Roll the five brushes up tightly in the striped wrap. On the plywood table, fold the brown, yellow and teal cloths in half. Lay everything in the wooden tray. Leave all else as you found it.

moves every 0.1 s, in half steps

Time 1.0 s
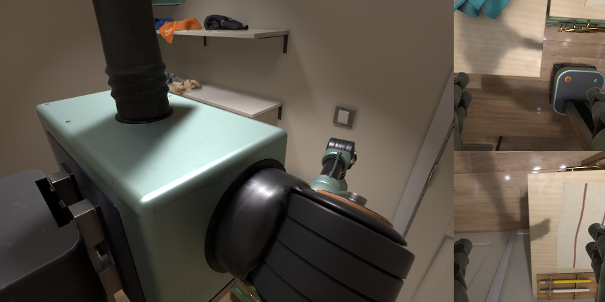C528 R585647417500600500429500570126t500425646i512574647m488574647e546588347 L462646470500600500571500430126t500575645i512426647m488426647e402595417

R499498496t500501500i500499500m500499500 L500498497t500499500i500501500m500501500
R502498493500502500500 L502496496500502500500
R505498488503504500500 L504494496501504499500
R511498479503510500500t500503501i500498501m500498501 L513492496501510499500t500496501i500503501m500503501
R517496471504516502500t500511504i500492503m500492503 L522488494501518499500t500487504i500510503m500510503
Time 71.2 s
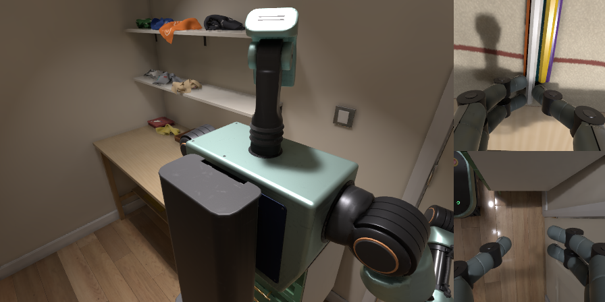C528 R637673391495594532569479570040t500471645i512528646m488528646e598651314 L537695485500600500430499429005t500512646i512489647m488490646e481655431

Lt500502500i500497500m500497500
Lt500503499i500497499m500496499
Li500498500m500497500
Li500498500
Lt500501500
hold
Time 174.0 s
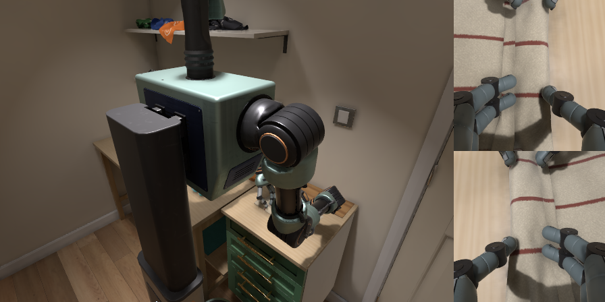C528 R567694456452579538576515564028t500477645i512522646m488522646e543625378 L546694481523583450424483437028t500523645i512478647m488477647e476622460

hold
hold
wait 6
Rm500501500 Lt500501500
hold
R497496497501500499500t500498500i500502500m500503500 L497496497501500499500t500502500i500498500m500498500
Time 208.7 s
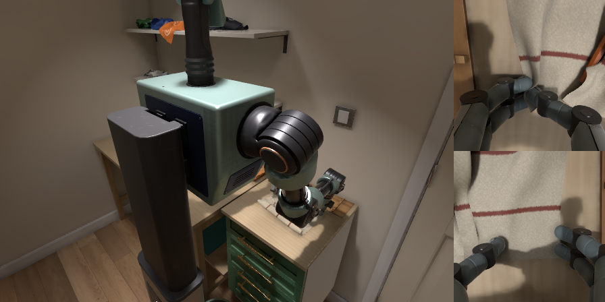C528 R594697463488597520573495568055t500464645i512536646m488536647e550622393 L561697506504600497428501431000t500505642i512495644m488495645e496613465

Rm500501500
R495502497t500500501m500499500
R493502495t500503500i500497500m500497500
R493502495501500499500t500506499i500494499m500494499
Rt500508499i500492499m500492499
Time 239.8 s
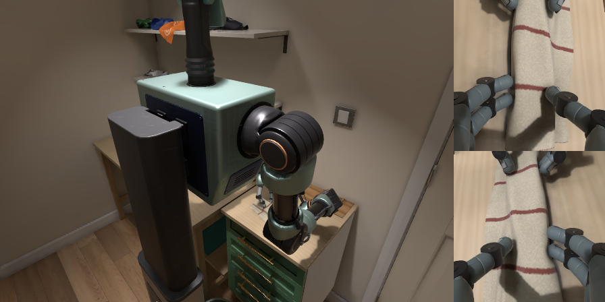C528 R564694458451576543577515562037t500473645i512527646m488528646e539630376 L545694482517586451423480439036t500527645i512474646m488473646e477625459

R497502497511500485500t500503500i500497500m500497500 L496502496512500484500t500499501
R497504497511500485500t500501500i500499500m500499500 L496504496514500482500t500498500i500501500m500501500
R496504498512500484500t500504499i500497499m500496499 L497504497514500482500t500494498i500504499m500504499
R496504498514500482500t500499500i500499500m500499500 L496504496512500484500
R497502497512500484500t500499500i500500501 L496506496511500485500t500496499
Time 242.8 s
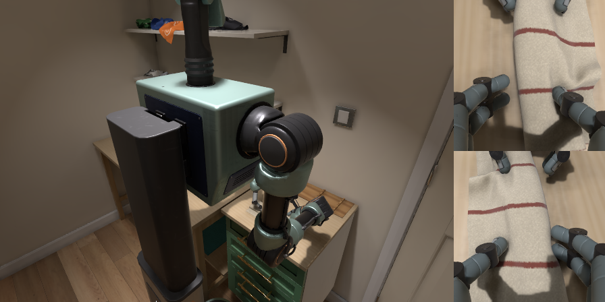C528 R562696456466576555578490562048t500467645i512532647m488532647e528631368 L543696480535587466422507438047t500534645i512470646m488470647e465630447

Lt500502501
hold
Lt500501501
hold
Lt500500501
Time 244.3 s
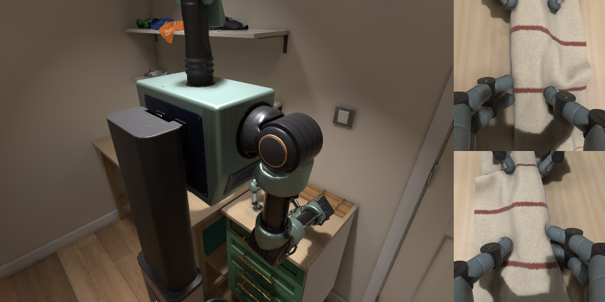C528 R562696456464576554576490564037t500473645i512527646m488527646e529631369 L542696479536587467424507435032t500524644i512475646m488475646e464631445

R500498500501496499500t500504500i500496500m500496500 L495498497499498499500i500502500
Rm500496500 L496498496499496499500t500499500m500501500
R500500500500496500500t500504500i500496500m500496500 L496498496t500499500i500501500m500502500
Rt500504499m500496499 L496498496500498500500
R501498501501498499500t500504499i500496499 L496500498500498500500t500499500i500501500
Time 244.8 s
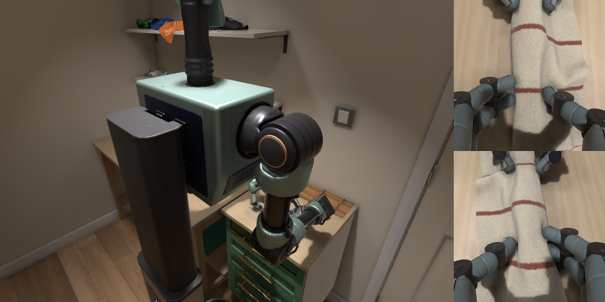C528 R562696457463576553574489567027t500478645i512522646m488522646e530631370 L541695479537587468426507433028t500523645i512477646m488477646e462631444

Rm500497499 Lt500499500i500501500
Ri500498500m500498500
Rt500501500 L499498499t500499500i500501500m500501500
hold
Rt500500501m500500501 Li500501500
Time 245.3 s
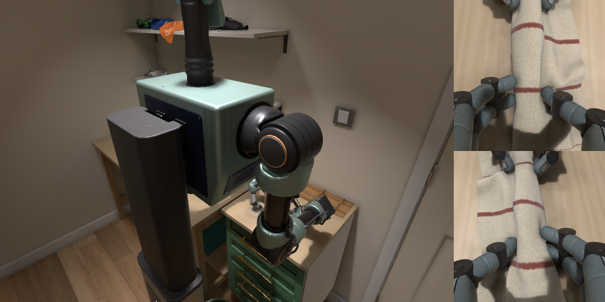C528 R562695457463576554573488567024t500479644i512520646m488521646e530631370 L541696479537587468426507433026t500521644i512478646m488478646e462631444

Rt500499501i500500501 Lt500499500m500501500
hold
Rm500499500 Li500501500
Rt500501500i500499500 Lm500501500
Lt500499500
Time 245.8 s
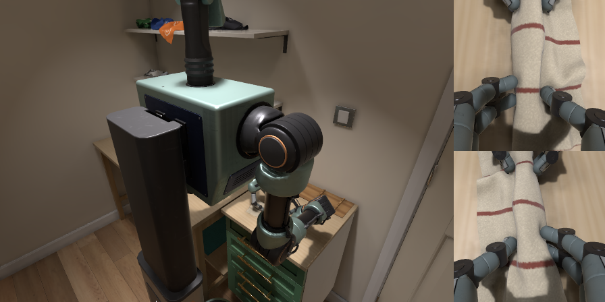C528 R562696457463576554573488567026t500478645i512520647m488522647e530631370 L541696479537587468426507433025t500521644i512479646m488479646e462631444

hold
hold
Lt500501500
hold
Li500500501m500500501
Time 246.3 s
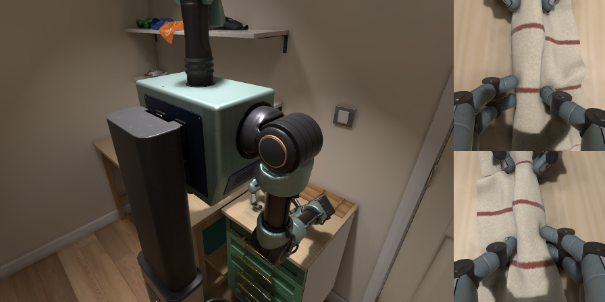C528 R562696457463576554573488567025t500478645i512520647m488522646e530631370 L541695479537587468426507433024t500521645i512479646m488479646e462631444

Lt500501501i500499501
hold
hold
Li500501500
Lt500499500
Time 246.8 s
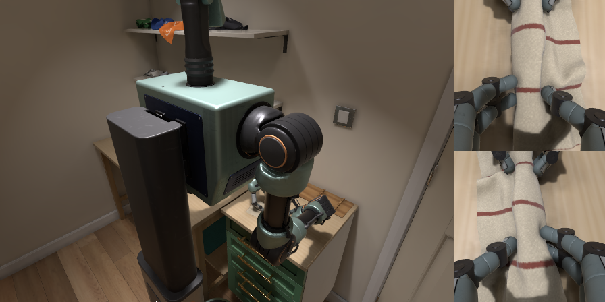C528 R562695457463576554573488567025t500478645i512520647m488522647e530631370 L541695479537587468426507433026t500522645i512479647m488479647e462631444

hold
hold
Lm500501500
hold
hold
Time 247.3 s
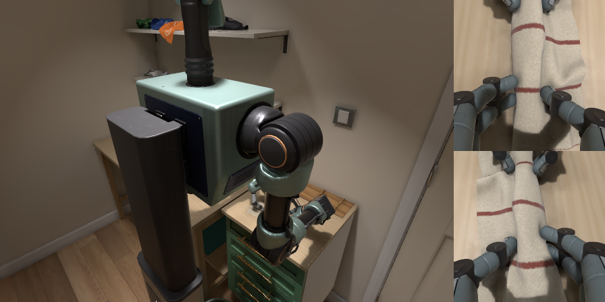C528 R562695457463576554573488567025t500478645i512520647m488522646e530631370 L541695479537587468426507433024t500521645i512479647m488480647e462631444

hold
hold
hold
hold
hold
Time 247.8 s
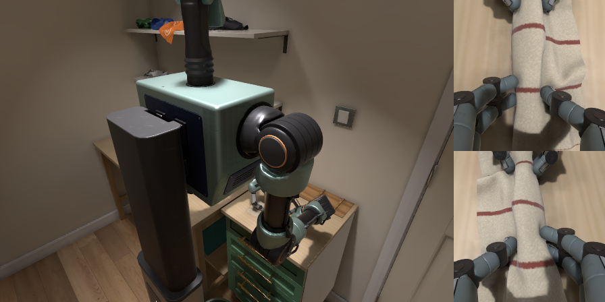C528 R562696457463576554573488567025t500478645i512520647m488522646e530631370 L541696479537587468426507433024t500521645i512480647m488480647e462631444

hold
hold
hold
hold
hold
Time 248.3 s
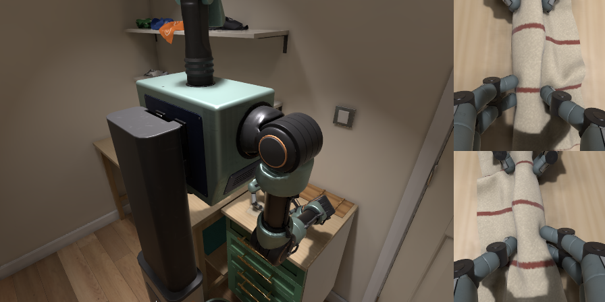C528 R562696457463576554573488567025t500478645i512520647m488522646e530631370 L541696479537587468426507433024t500521645i512480647m488480647e462631444

hold
hold
hold
hold
hold
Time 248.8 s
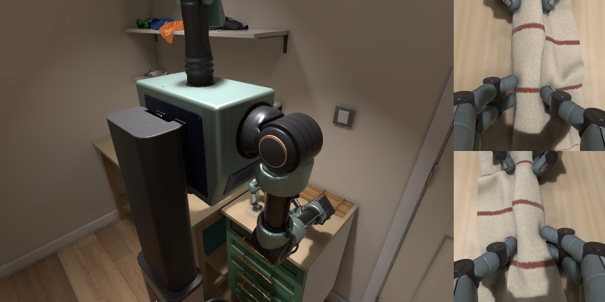C528 R562696457463576554573488567025t500478645i512520647m488522647e530631370 L541695479537587468426507433024t500521645i512480647m488480647e462631444

hold
hold
Rt500500501i500500499
Rt500501500i500498500 Lt500499500i500501500m500502500
Rt500503499i500497499m500497499 Lt500495499i500504499m500504499
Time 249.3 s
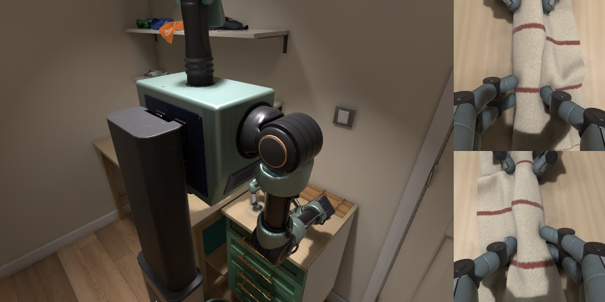C528 R562696457463576554573488567025t500478646i512520646m488522646e530631370 L541695479537587468426507433023t500520645i512480647m488480647e462631444

Lm500505499
Rt500503499i500497499 Lt500495499i500504499
Li500504499m500504499
Lt500496499
Rm500498500
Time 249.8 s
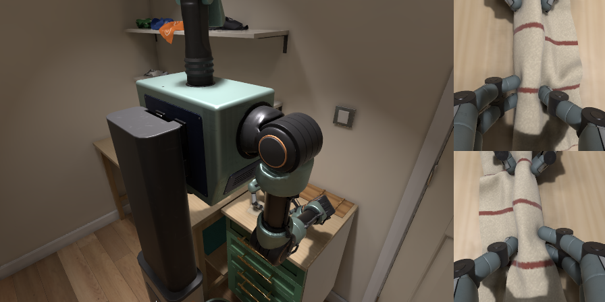C528 R562695457463576554573488567022t500480645i512517646m488521646e530631370 L541695479537587468426507433018t500518645i512482646m488483646e462631444

hold
Rm500497500
Rt500503500 Lt500496499i500504499
Rt500503499i500498499
Rt500504499i500497500m500496499
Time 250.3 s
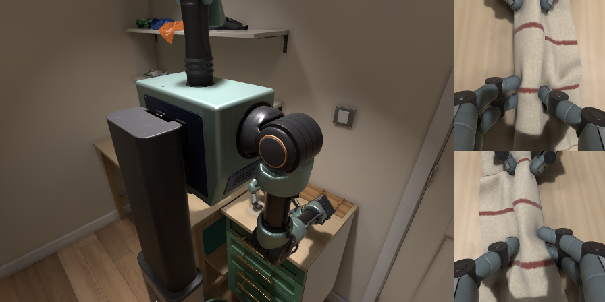C528 R562695457463576554573488567021t500481645i512517646m488521647e530631370 L541695479538587468426507433017t500517645i512482646m488483646e462631444

Rt500504499 Lm500503499
Rm500495499
Rt500504499i500497499
hold
hold
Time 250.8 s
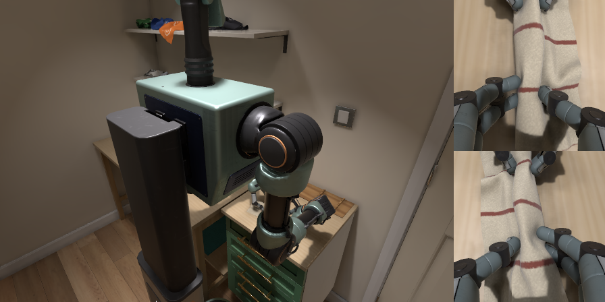C528 R562695457463576554573488567019t500482645i512516646m488521647e530631370 L541695479538587468426507433017t500517645i512482646m488484646e462631444

hold
hold
Lm500504499
hold
hold
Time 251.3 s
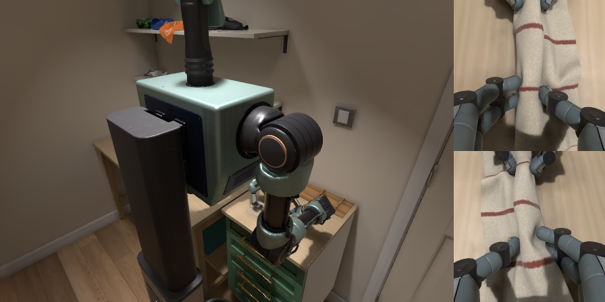C528 R562695457463576554573488567017t500483644i512515646m488520647e530631370 L541695479537587468426507433016t500517645i512483646m488484646e462631444

Rm500495499 Lt500496498
Ri500498500
R499500499 L500498500t500496499
R499496499m500496499 L500494500t500497500m500502500
R499490499t500503500 L500488500t500499500i500501500m500501500
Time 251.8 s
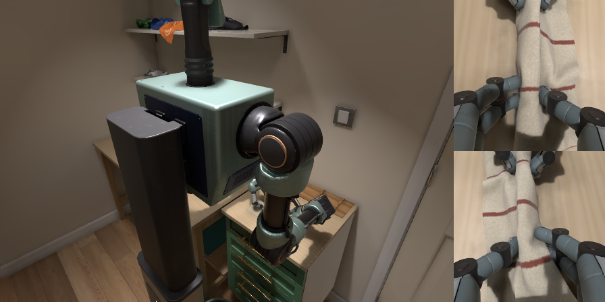C528 R562695457463576554573488567015t500484644i512513646m488518646e530631370 L541695479538587468426507433014t500515645i512484646m488484646e462631444

R499484501m500496499 L499482499
R499480501t500502500 L499480499501498499500i500502500m500502499
R500478500t500501500m500498500 L500480500t500499500
R500478500501500499500 L501480499501500499500
R500478500503500497500 L501478499
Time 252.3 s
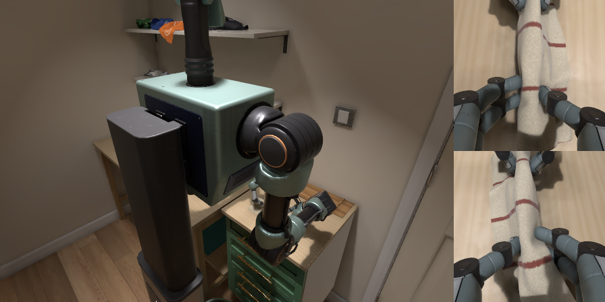C528 R563690457464576554573488567013t500485645i512513646m488516646e529631369 L541690479538587469427508433014t500516645i512485646m488485646e462631442

R500480500503498497500 L500480500503500497500
R497480500503498497500 L500478500504500496500t500498499
R497480500504500496500 L499480499504500496500m500502500
R499480499504500496500 L499480499504500496500
R499484499504500496500 L499486499
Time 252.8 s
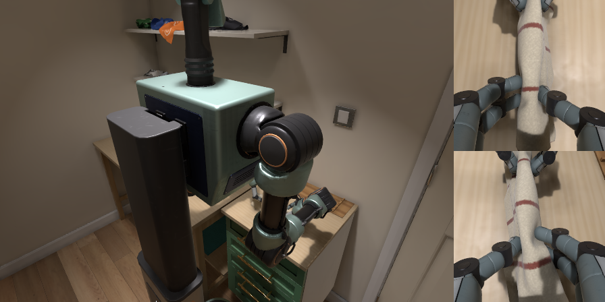C528 R563686457465575556573484567012t500485645i512513646m488516646e527631368 L542686479541587472427512433013t500515645i512485646m488485646e461631440

R499490499 L499490499503500497500
hold
hold
R499498499
hold
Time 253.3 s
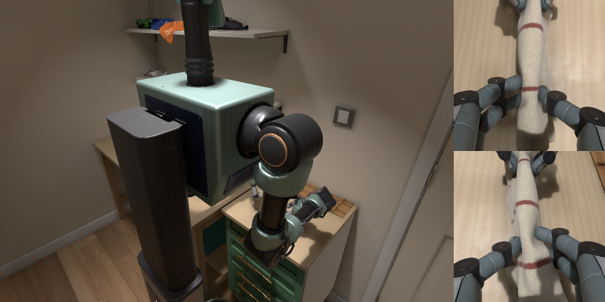C528 R563684457466575557572482567012t500485645i512513646m488516646e526631368 L542684479542587473427515433013t500515644i512485646m488486646e460631439

hold
hold
hold
hold
hold
hold
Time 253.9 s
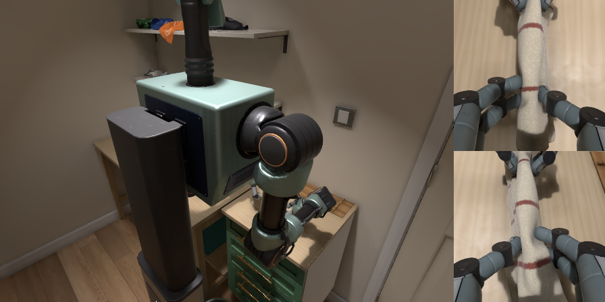C528 R563684457466575557572482567012t500485645i512513646m488516646e526631368 L542684479542587473427515433012t500515644i512485646m488486646e460631439

hold
hold
hold
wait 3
R500494500 L500496500
R503492503 L503492503
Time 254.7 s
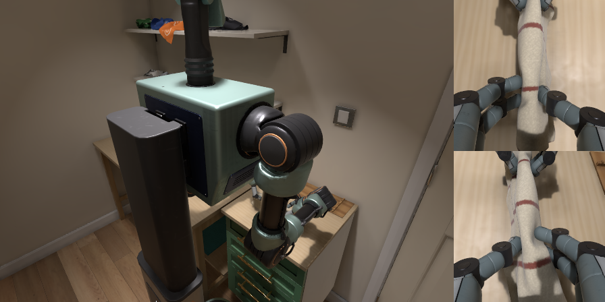C528 R563684457466575557572482567012t500485645i512513646m488516646e526631368 L542684479542587473427515433012t500515644i512485646m488486646e460631439

R505488506 L507486505
R509484508 L509484508
R513486512 L513488512
R515494514 L515494514
R515498514500500497500 L515496514
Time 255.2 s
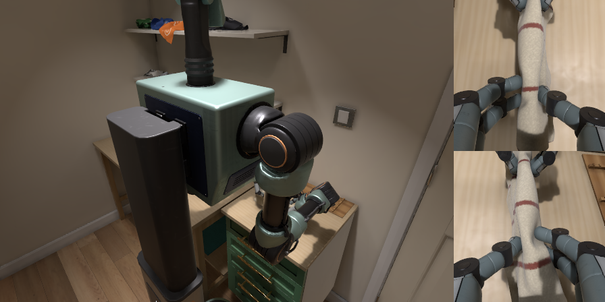C528 R566681461466575557572482567012t500485645i512513646m488516646e529631370 L545681482542587473427514433012t500515644i512485646m488486646e463631442

R516498515 L515498514501500499500
R515498514503500497500 L515498514503500497500
R513498512 L515498514503500497500
R509504508503500497500 L508504509504500496500
R504510504504500496500 L503510503504500496500
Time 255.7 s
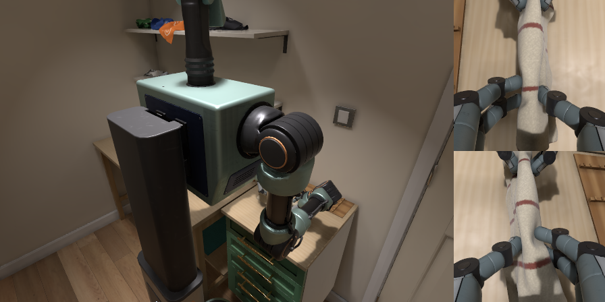C528 R570682464468575558572479566012t500485645i512513646m488516646e533631373 L549682486544587475427517434012t500515644i512485646m488486646e466630445

R496512496504502496500 L496514496503500497500
R491514490 L491514490
R485512486500500500500 L485510486
R484508485 L484508485
R484506485499500501500 L484506485499500501500
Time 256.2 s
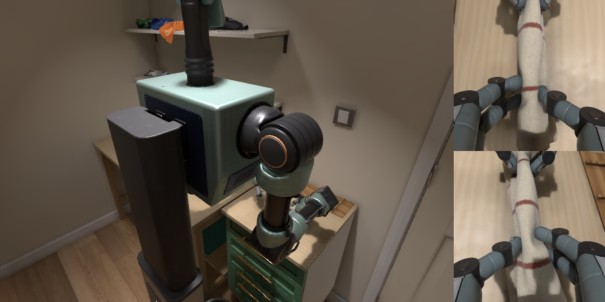C528 R567686461469574560572477566012t500485645i512513646m488516646e530631371 L546686483544586476428519434012t500515644i512485646m488486646e463631443

R484506485497500503500 L484506485497500503500
R481506485496500504500 L484506485496500504500
R482506486496500504500 L484506485494500505500
R484508485494500505500 L482508486494500505500
R485508486493500507500 L485508486494500505500
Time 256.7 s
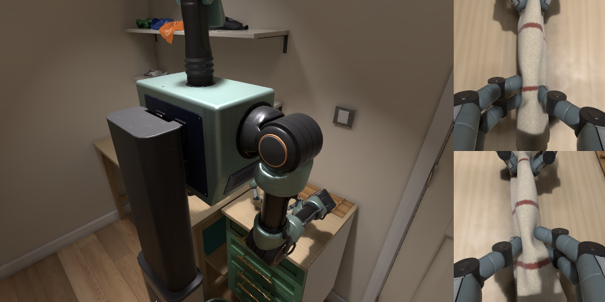C528 R563688458466576556573483566012t500485645i512513646m488516646e528631369 L542688480541587472427513433012t500515644i512485646m488486646e461631441

R488506489494500505500 L488506489494500505500
R493502493 L493502493496500504500
R496500496499500501500 L497500497
hold
L499498499
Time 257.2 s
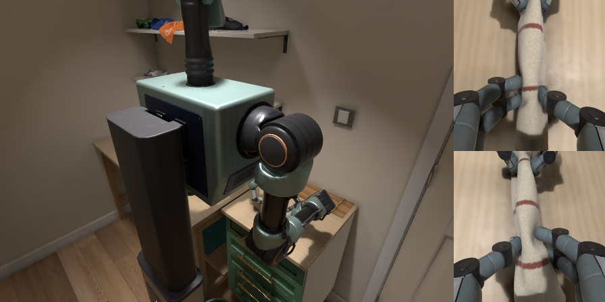C528 R562689456464576554573487567012t500485645i512513646m488516646e527631369 L541689478539587470427509433012t500515644i512485646m488486646e461631441

R500498500
Li500502500
hold
Lt500498500
hold
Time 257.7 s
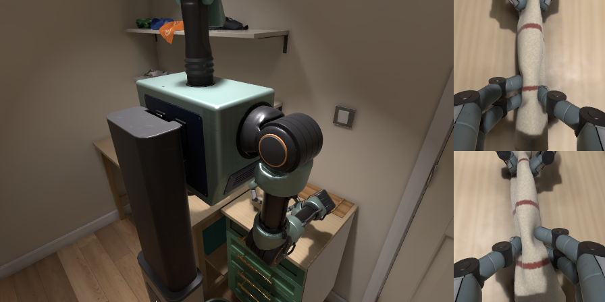C528 R562689456464576554573487567012t500485645i512513646m488516646e527631369 L541689478539587470427509433012t500514645i512486646m488486646e461631441

Lm500502500
Lt500498499i500502499m500502499
Lt500497499m500503499
Li500503499
hold
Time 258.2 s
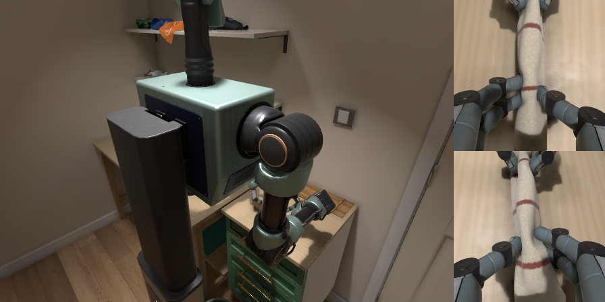C528 R562689456464576554573487567012t500485645i512513646m488516646e527631369 L541689478539587470427509433010t500514645i512486646m488487646e461631441

hold
hold
hold
Ri500499500
hold
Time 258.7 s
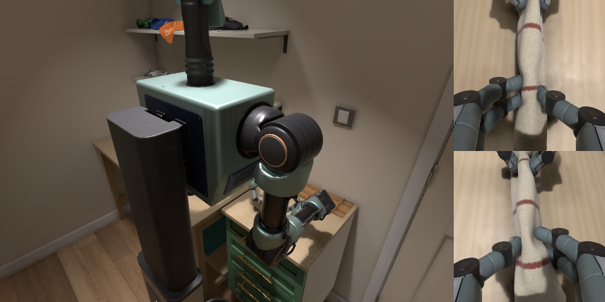C528 R562689456464576554573487567012t500485645i512513646m488516646e527631369 L541689478539587470427509433010t500514645i512486646m488487646e461631441

hold
Lt500499500i500501500m500501500
hold
hold
hold
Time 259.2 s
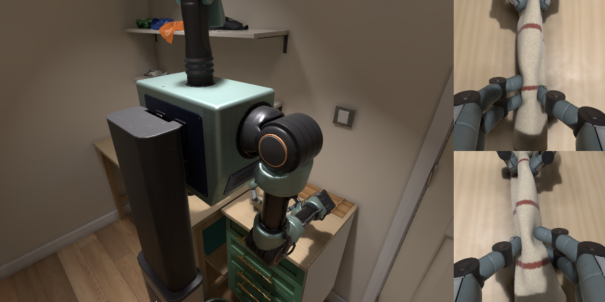C528 R562689456464576554573487567012t500485645i512513646m488516646e527631369 L541689478539587470427509433011t500514645i512486646m488487646e461631441

hold
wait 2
R497500497499500501500 L497500497
R496502496 L496502496499500501500
R495504494498500504500 L495504494496500504500
R492506494495500507500 L493506495494500505500
